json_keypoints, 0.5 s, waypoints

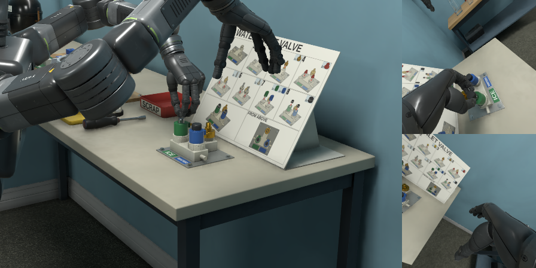R 541 -220 282, 0 0 -100, 92 38 0, 96, tips 15 -12 123, 21 106 124, 4 106 125, -13 107 122, -28 104 102. L 466 113 107, 0 0 -100, -50 87 0, 16, tips 15 -30 124, 23 -61 126, 6 -61 125, -10 -43 55, -22 -42 51. Camera 261 -1452 564, 15 94 -31, 99 -16 1
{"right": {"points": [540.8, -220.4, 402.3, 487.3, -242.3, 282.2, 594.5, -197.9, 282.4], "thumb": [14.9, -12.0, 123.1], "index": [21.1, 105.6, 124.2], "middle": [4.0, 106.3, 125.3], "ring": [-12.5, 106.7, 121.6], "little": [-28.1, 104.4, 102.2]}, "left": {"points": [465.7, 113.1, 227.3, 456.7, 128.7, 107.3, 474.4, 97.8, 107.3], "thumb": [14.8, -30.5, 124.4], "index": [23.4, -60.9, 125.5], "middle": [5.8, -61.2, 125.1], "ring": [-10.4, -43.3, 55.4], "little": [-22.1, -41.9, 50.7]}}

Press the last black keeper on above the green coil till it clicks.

{"right": {"points": [540.9, -220.2, 402.2, 487.5, -242.1, 282.1, 594.7, -197.7, 282.4]}, "left": {"points": [466.3, 114.8, 227.3, 461.0, 123.7, 107.3, 471.1, 106.1, 107.3], "thumb": [17.6, -48.0, 119.3], "index": [21.7, -50.5, 121.8], "middle": [5.6, -54.3, 122.4], "ring": [-10.6, -43.7, 55.1], "little": [-21.7, -41.8, 50.7]}}
